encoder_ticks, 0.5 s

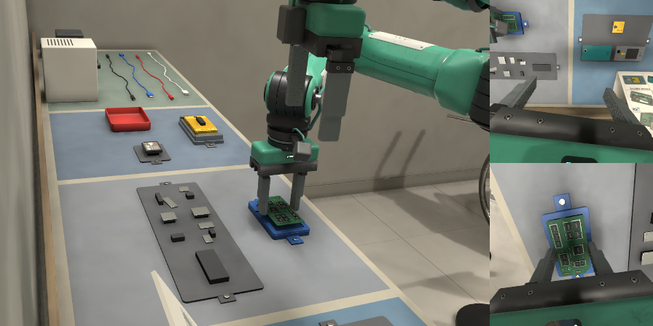R joints 93 71 -97 129 -92 86 -41, 434 -317 33, -1 1 -100, 99 16 -1, 53. L joints 119 10 -89 89 -62 96 -99, 498 -61 297, 0 0 -100, 0 100 0, 110. Torso joints 556. Camera 701 462 469, -22 -89 -40, -97 21 8
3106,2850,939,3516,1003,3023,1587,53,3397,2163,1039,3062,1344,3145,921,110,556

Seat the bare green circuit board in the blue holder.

3094,2854,933,3520,982,3009,1589,48,3397,2163,1039,3062,1344,3145,922,110,556
